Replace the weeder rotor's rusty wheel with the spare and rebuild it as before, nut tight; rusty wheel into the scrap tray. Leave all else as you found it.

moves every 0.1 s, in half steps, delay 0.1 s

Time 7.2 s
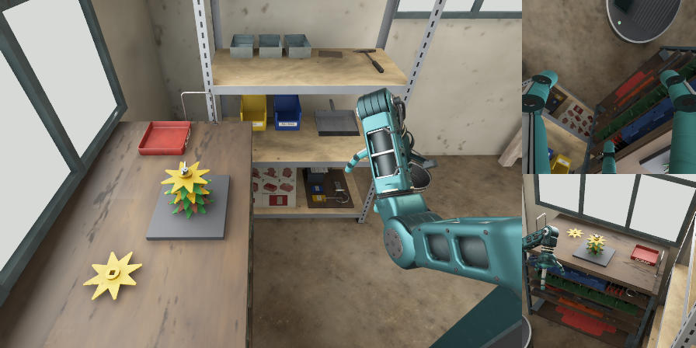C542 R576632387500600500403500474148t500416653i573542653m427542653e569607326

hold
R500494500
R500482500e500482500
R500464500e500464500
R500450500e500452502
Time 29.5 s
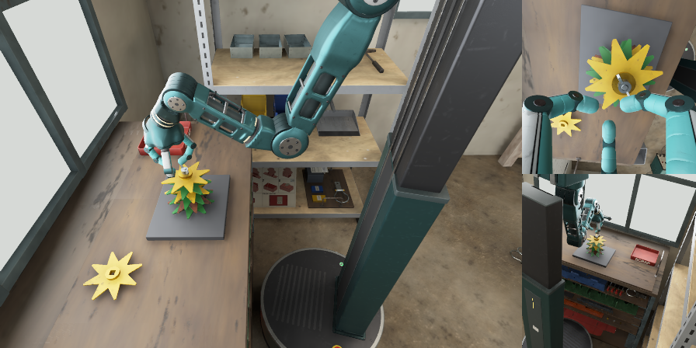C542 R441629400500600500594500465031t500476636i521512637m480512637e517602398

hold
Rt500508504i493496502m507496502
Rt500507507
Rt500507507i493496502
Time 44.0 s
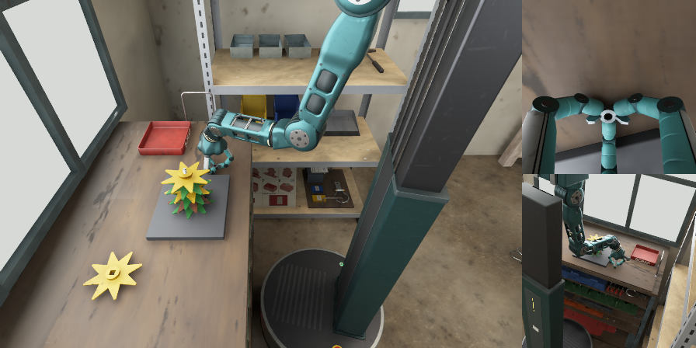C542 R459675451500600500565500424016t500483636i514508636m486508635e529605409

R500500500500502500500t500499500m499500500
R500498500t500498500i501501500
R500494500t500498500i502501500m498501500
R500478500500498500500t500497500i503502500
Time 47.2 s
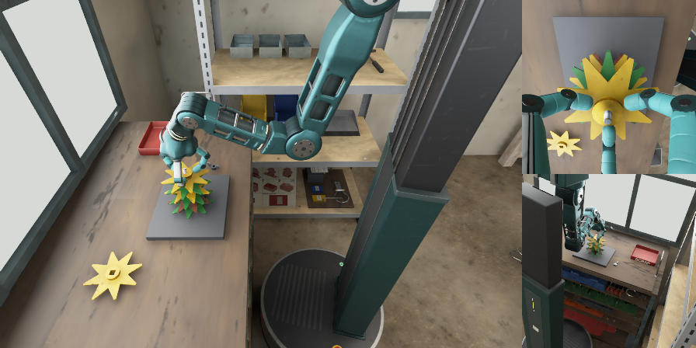C542 R447642405500600500587500451043t500469636i526515637m475514637e525604399

Rt500503500i495497500m504497500
Rt500503500i495497500m504497500
Rt500501500i499500500m501500500
Rt500503498i497498497m503498497
Rt500506497i493496495m507496495
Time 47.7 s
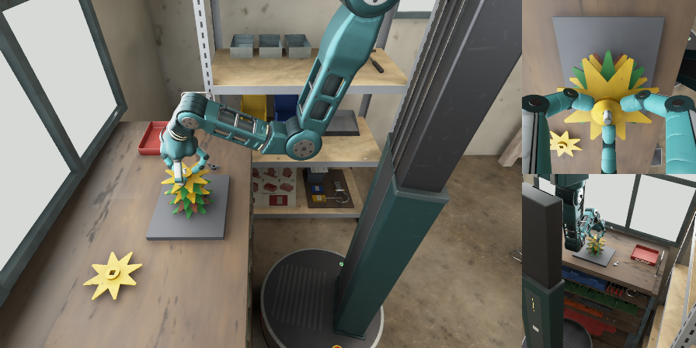C542 R447642405500600500587500451037t500471637i522513638m478513637e525604399

Rt500507497i491495494m509495494
hold
Rm508495496
hold
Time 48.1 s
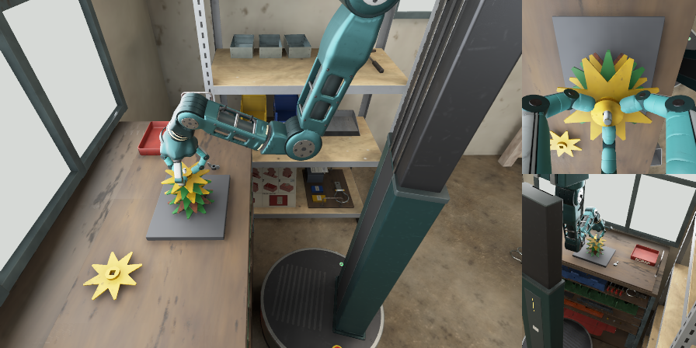C542 R447642405500600500587500451035t500472636i521512636m479512635e525604399

R500498500
R500496500
R500488500
R500480500
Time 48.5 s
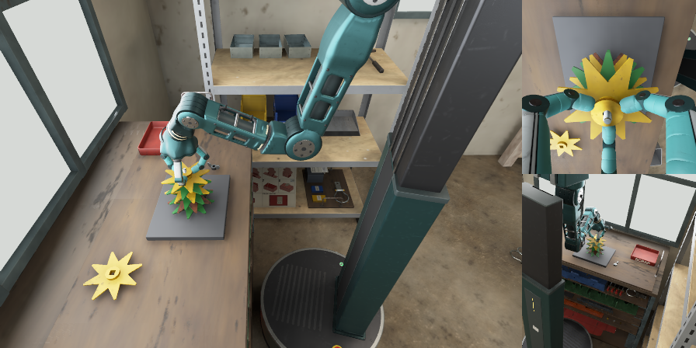C542 R447641405500600500587500451035t500471636i521512636m479512636e525604399

R500470500
R500464500
R500468500
R500478500
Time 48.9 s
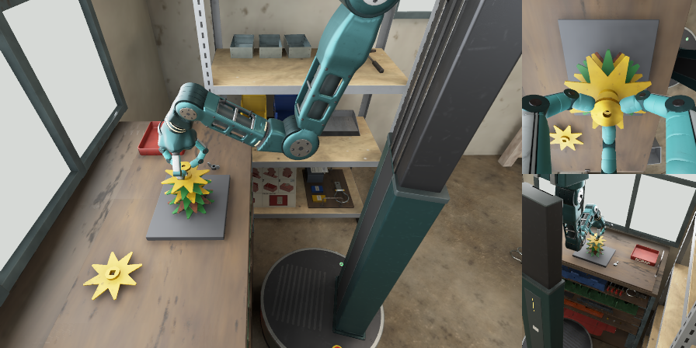C542 R447635405499600500587501451035t500471636i521512636m479512636e523604399

R500490500
hold
hold
R504500489t500507496i493495496m507495496
R507500473
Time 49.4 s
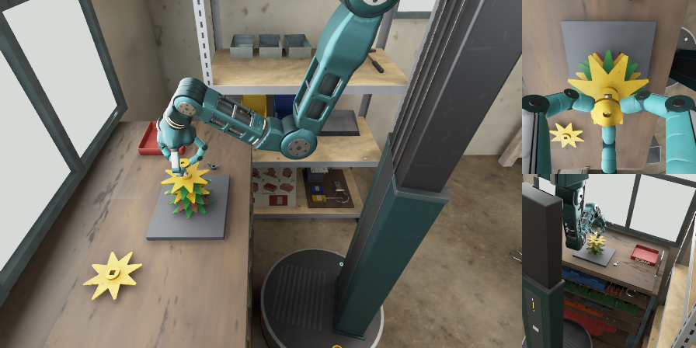C542 R447633405500600500587500451035t500471636i521512636m479512636e522604399

R515500448
R522500425
R527500407
R530498398
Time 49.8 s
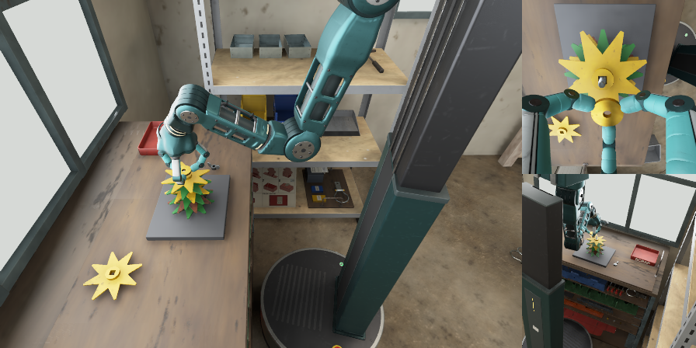C542 R449633395500600501587501451035t500472636i521512636m479512636e524604396

R531498394
R531500394
R531508396
R530520398
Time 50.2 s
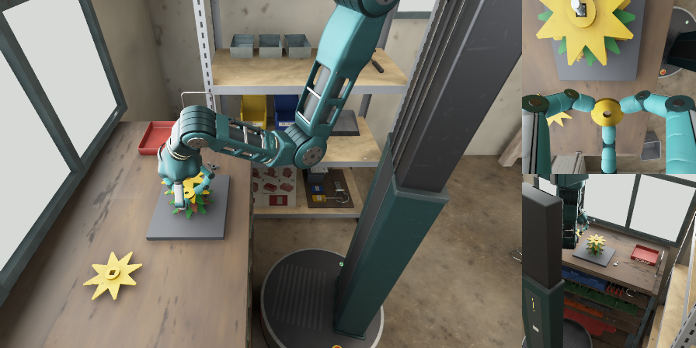C542 R456633374499600501587501451035t500472636i521512636m479512636e525604390

R526544409
R521568427
R514590454
R509602475
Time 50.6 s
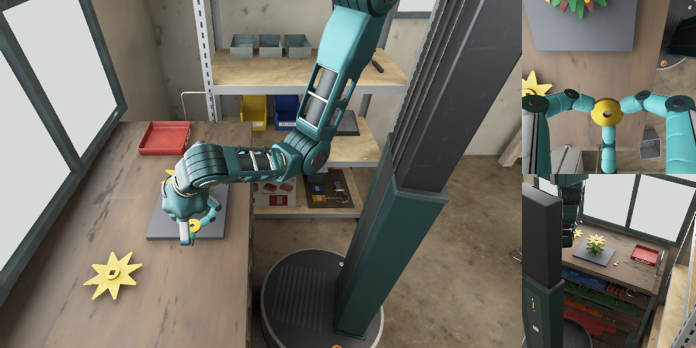C542 R461642355500600501587501451035t500472636i521512636m479512636e526603384

R503608492
R500606498
R500592500
R500572500
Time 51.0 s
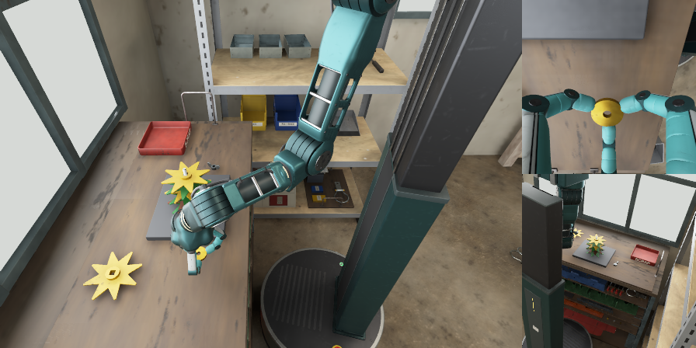C542 R462664351500600501587500451035t500472636i521512636m479512636e528604385

R500548500
R500528502
R500512502
Ri493495497m507495497
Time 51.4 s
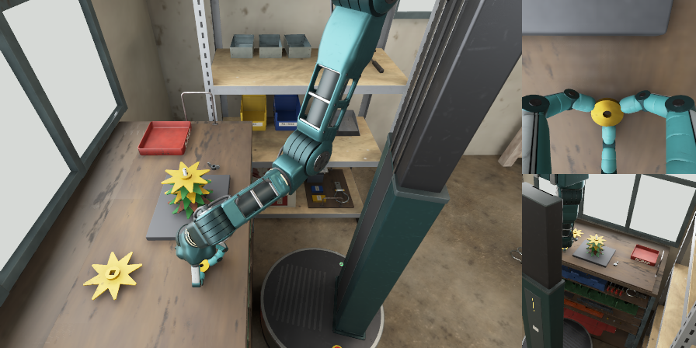C542 R462675351500600501587500451035t500472636i521512636m479512636e527603384

hold
hold
R500500500t500504498i497498498m504497498
R500500500500502500500t500500499i500500499m501500500
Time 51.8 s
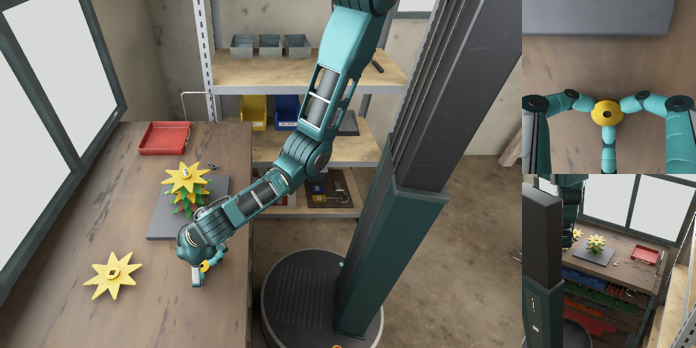C542 R462675351500600500587500451035t500472636i521512636m479512636e527603384

R500498500t500499500i501500500m499500500
R500494500500500500500t500498500i501501500m498501500
R500480500500498500500t500498500i501501500
R500460500t500497500i502501500m498501500
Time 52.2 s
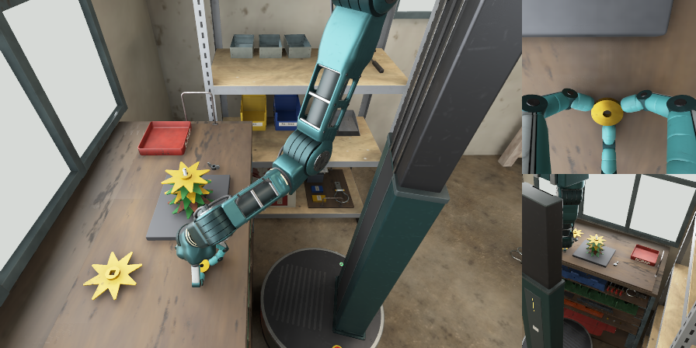C542 R462675351500600500587500450039t500470636i523513636m477513636e527603384

R500434500t500494504i507504503m493504503
R500412500t500496504i507504504
R500400500t500498503m494503503
R499396504
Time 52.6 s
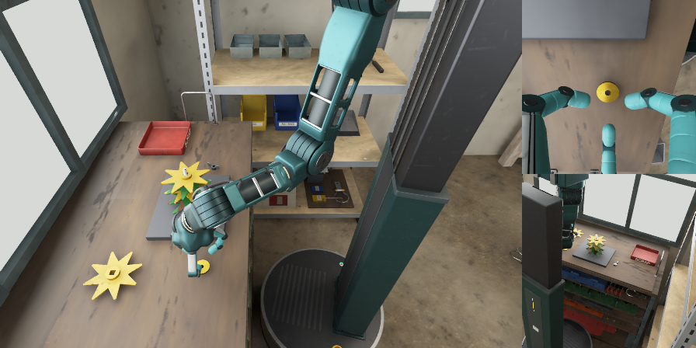C542 R462660351499600500587501451051t500464639i529516639m472516639e528604385

R495396515
R488402530
R482420556
R476440577
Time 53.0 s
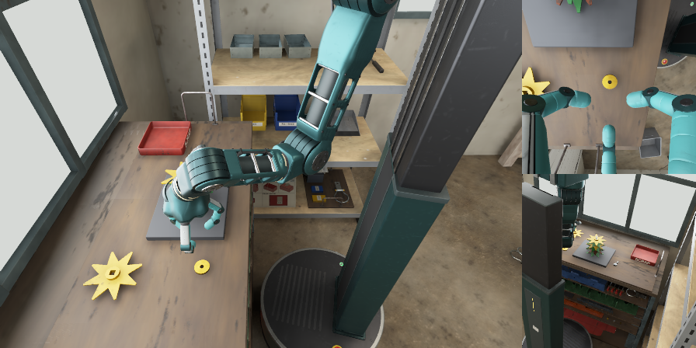C542 R461639356499600500587501451053t500465640i530517640m470517640e526603385

R473466593
R472486601
R472496603
R470498602
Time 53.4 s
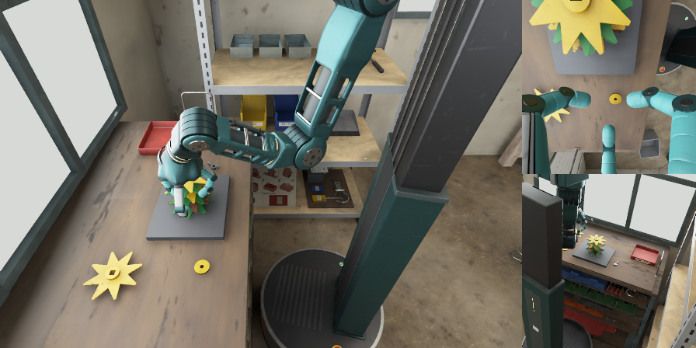C542 R455632375500600500587500451053t500465640i530517640m470517640e525604390

R468500602500500500500
R470502602
R473506593
R478512577
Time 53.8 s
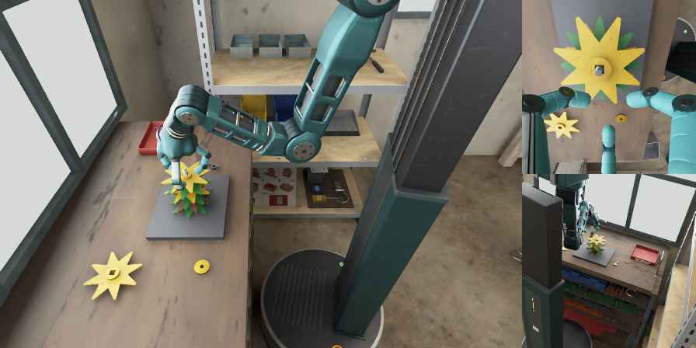C542 R449632396500600499587499451053t500465640i530517640m470517640e523604396

R485520548
R494522521
R499516504
hold
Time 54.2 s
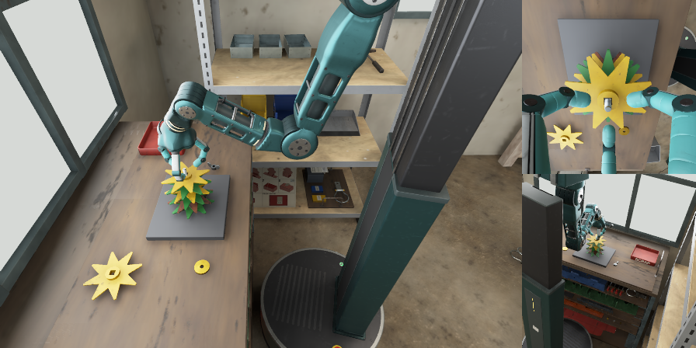C542 R447636405500600500587499451053t500465640i530517640m470517640e523604399

hold
hold
R500516500t500503498i498499497m502499497
R500532500500502500500t500506497i496498497m504498497
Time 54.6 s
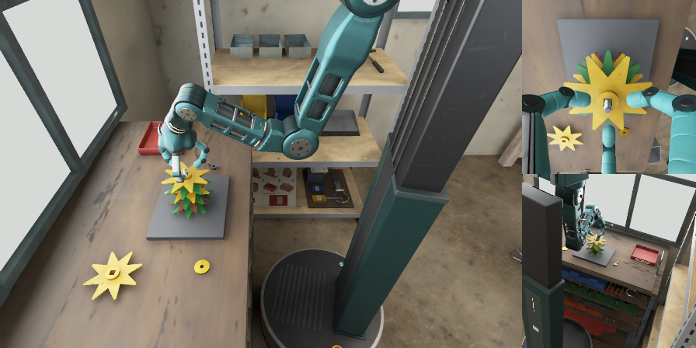C542 R447637405500600500587500451053t500465640i530517640m470517640e523604399

R500534498i496498497m504498497
R500524498i496498499m504498499
R500514500i496498499m505497499
Ri495497500
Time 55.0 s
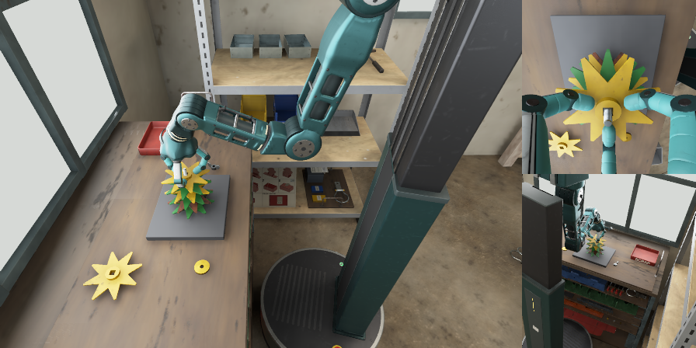C542 R447643405500600500587500450042t500471636i526515637m474515637e525604399

Rt500501500m504498500
Rt500505500i496498500m504498500
Ri496498500m504498500
Rt500504500i496498500m504498500
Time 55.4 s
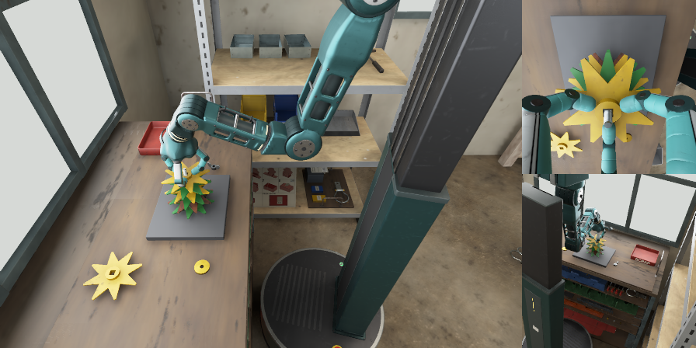C542 R447643405500600500587500450033t500474636i521512636m479512636e525604399

Rt500499500i500500501m500500501
Rt500504497i493496495m507496495
Rt500510494i486492490m514492490
Rt500515491i481489485m519489485
R500498500i482490487
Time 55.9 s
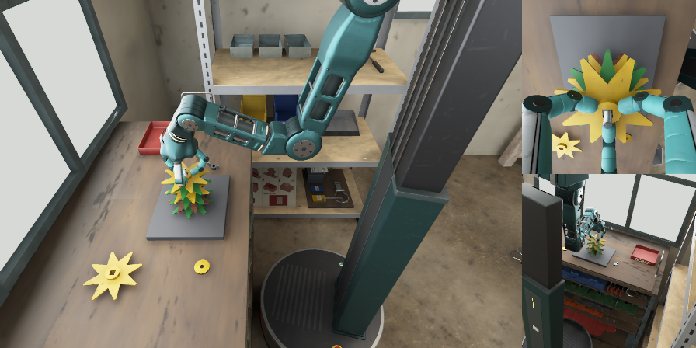C542 R447643405500600500587500450029t500476635i519511635m481511635e525604399

R500496500
R500484500
R498470500t500513492
R500456500
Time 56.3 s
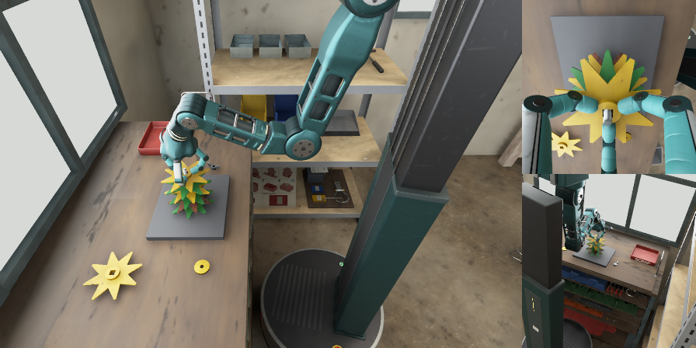C542 R447642405500600500587500450028t500476635i519511635m481511635e525604399

R501446496
R505442483
R511448461
R520470434
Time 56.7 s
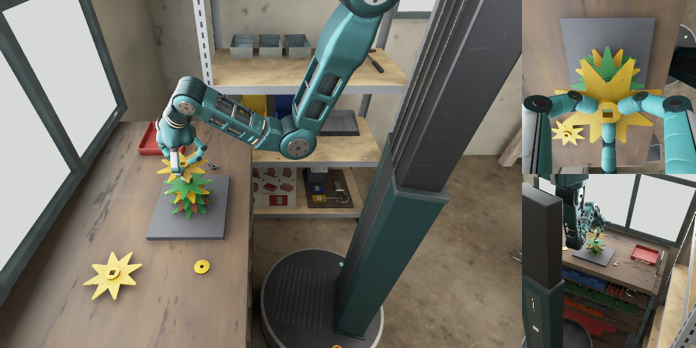C542 R447631403500600500587500450028t500476635i519511635m481511635e522603399

R524488411
R528498401
R530500398
R530502400
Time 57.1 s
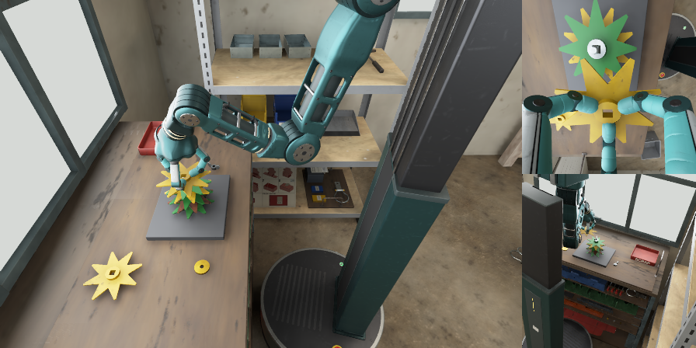C542 R452628385500600500587500450028t500476635i519511635m481511635e522603393

R528504399
R527514403
R527528407
R524550421
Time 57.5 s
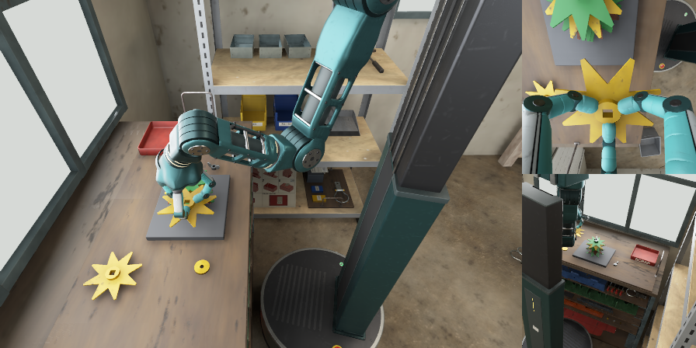C542 R458630364500600500587500450028t500476635i519511635m481511635e523603387

R520570434
R513590460
R506596479
R503592492
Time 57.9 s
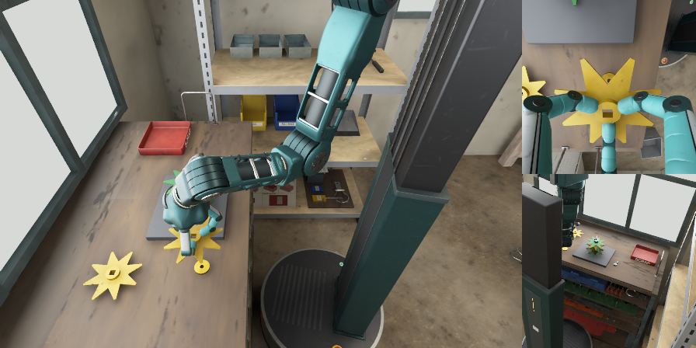C542 R461646352500600501587500450028t500476635i519511635m481511635e526603384

R500580500
R500558502
R500536502
hold
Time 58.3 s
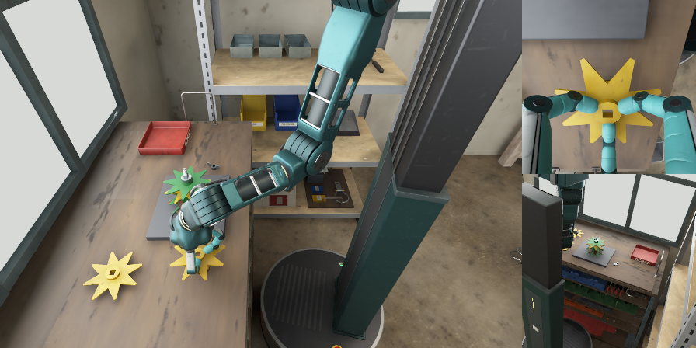C542 R461661351500600500587500450028t500476635i519511635m481511635e528604385

R502504502
hold
R500498500
R500500500
R500510500
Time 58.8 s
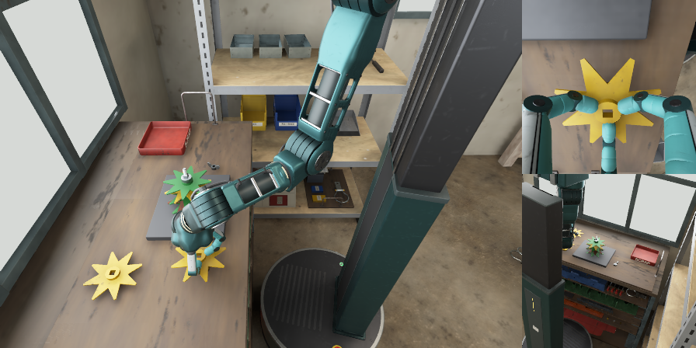C542 R462663351500600500587500450028t500476635i519511635m481511635e528604385

R500522500
R500534500
R502544500
R502538500
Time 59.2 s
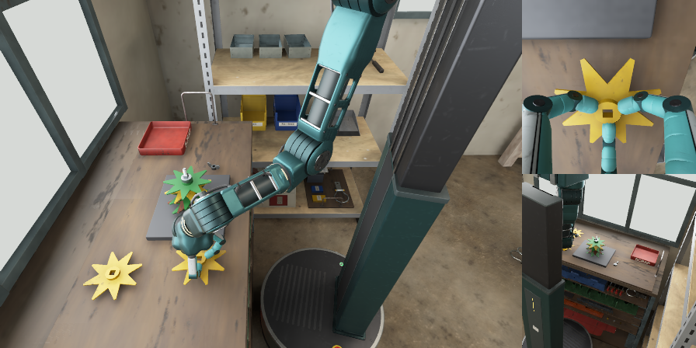C542 R461667351500600500587500450028t500476635i519511635m481511635e527604385

R500524500
R500510500
hold
hold
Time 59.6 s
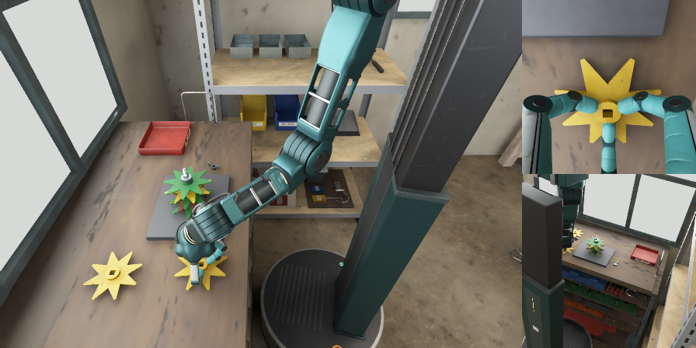C542 R462673351500600500587500450028t500476635i519511635m481511635e527603384

R500500500t500510495i486492491m514491491
Rt500504498i495497497m505497497
R500498500t500499500i500500501m499500500
R500494500t500498500i501501500
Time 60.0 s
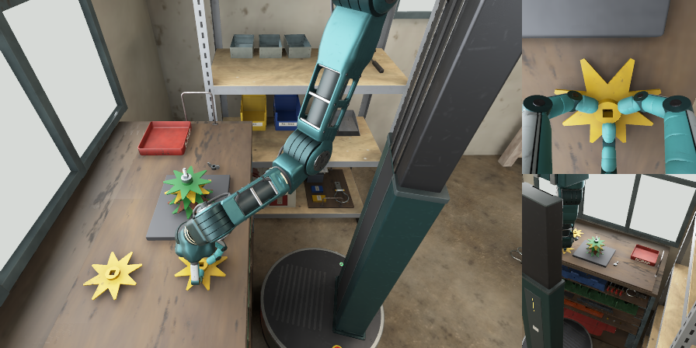C542 R462673351500600500587500450029t500476635i519511635m481511635e527603384

R500478500t500498500i502501500m498501500
R500458500t500498499i502501499
R500432500t500495500i506503500m494503500
R500412500t500492504i509505504m491505504
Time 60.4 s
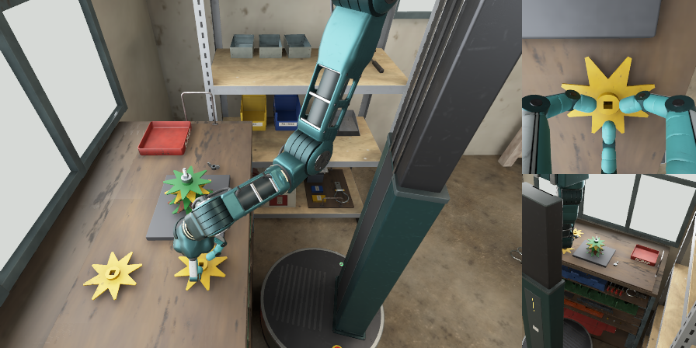C542 R462667351500600500587500450034t500473635i521512635m479512636e528604385

R500398502
R499394504m494503504
R495396519
R487404538i501501501
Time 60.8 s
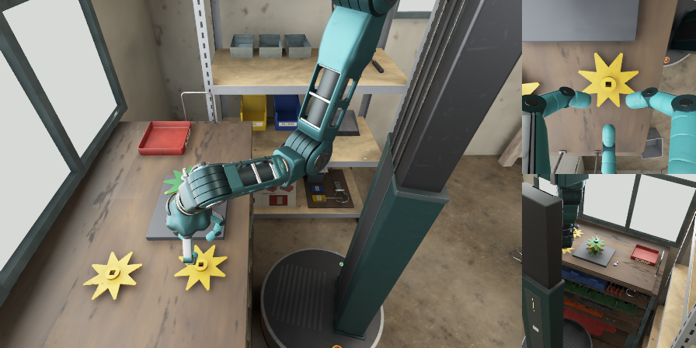C542 R462646352500600499587500450051t500465639i529517639m471517640e527603384

R480428566
R475452585t500500501
R472478601
R469492604
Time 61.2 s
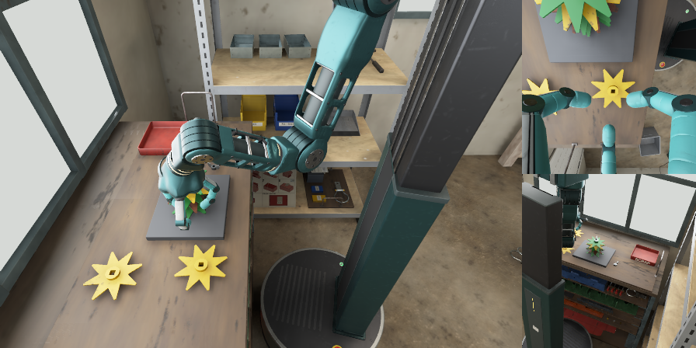C542 R457632366500600499587500450052t500465640i530517640m470517640e525603387

R469500604502498500500
R469500604
R469500604
R470506602
